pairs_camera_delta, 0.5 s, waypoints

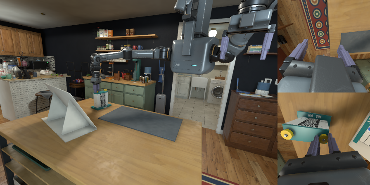R -380 -14 1134, -5 97 23, -25 21 -95, 27. L 337 -120 415, -5 97 23, -73 -19 66, 94. Base. Camera 432, 5 -97 -23

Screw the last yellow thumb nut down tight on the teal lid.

R: position x=+0 y=+0 z=+0 rotation rx=-0.2 ry=+4.0 rz=+0.9 grip=+10 | L: position x=+0 y=+0 z=+0 | base forward=+0 left=+0 turn_left=+0.0
